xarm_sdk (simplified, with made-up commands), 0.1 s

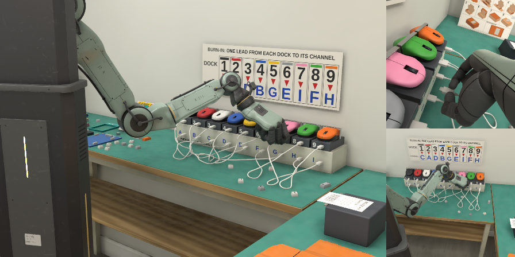R 383 -605 82, 29 -21 -93, -55 -83 2, 1, tips 23 41 129, 24 69 131, 8 54 75, -13 52 67. Base. Camera -1298 -672 552, 95 20 -24, 21 -98 0
arm.set_servo_cartesian([383.2, -605.5, 82.1, 179.0, -20.8, -33.3])
arm.set_gripper_position(7)
arm.move_thumb(22.9, 41.4, 129.3)
arm.move_index(24.2, 68.9, 131.3)
arm.move_middle(8.2, 54.1, 74.7)
arm.move_ring(-13.4, 51.6, 66.9)
base.move(0.0, 0.0, 0.0)

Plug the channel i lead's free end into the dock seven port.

arm.set_servo_cartesian([386.9, -607.5, 82.9, 179.5, -20.9, -32.5])
arm.set_gripper_position(0)
arm.move_thumb(24.2, 51.2, 124.9)
arm.move_index(26.1, 58.4, 124.6)
arm.move_middle(8.2, 54.2, 75.0)
